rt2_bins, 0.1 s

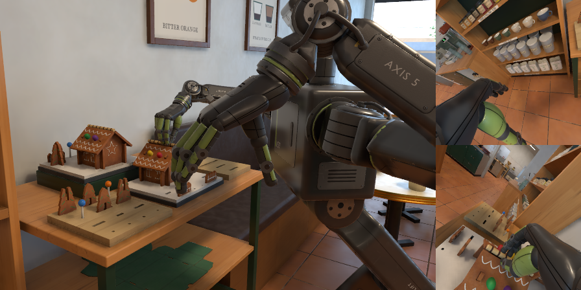R 379 -396 962, 17 22 -96, 62 73 28, 6, tips 15 34 125, 23 55 126, 6 56 126, -10 41 59, -22 41 53. L 305 399 1085, 0 0 -100, -100 0 0, 96, tips 15 12 123, 21 -106 124, 4 -106 125, -13 -107 122, -28 -104 102. Base. Camera 382 860 1236, -14 -97 -22, -99 13 2

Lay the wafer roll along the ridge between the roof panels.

0 128 128 126 128 128 128 255 128 128 128 128 128 128 128 128 128 128 128 128 128 128 128 128 128 128 128 128 128 0 128 128 128 128 128 128 128 128 128 128 128 128 128 128 128 128 128 128
